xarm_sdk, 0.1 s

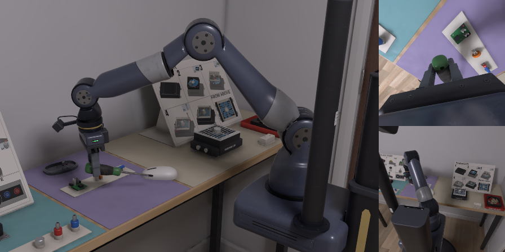R 513 335 91, -4 -5 -100, 86 -51 0, 33. Base. Camera -452 1210 692, 56 -76 -34, -80 -60 3
arm.set_servo_cartesian([513.4, 334.6, 90.9, -179.8, 3.7, 59.4])
arm.set_gripper_position(253)
base.move(0.0, 0.0, 0.0)

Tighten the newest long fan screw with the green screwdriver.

arm.set_servo_cartesian([538.2, 298.4, 119.8, -180.4, -1.6, 47.9])
arm.set_gripper_position(0)
base.move(-0.1, 0.2, 0.0)
